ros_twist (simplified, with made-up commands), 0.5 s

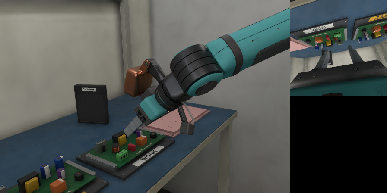R 670 245 136, 69 -19 -70, 26 97 -1, 59. Camera 420 795 391, 36 -89 -28, -93 -37 -4

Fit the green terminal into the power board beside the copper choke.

finished: true
